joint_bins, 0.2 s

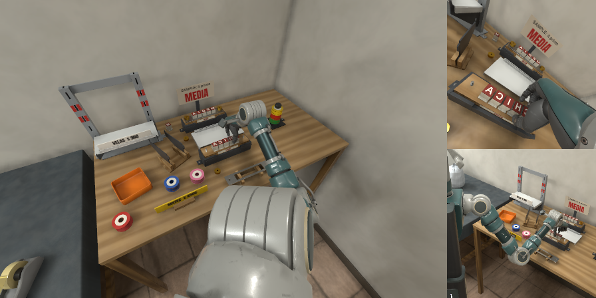R joints -22 32 67 100 39 -78 -3, 233 -658 888, 1 0 -100, 70 -71 0, 20, tips 15 22 124, 15 71 125, 6 43 73, -10 40 65, -21 40 57. Torso joints 724. Base. Head -72 47. Camera 75 -82 1446, 22 -65 -73, -95 -32 0

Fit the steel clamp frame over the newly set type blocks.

120 120 138 146 132 119 129 52 128 128 128 128 128 128 128 128 129 128 128 128 128 128 129 128 128 128 128 128 128
